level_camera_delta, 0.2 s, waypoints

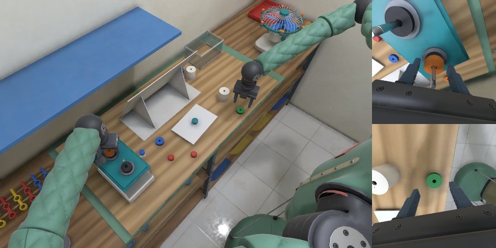R 279 941 775, 0 100 0, 90 0 -44, 64. L -297 828 448, -1 99 17, -100 -1 -2, 57. Base. Camera 1021, 0 82 57, 100 0 0

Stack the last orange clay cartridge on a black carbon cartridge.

R500500500 L500493500
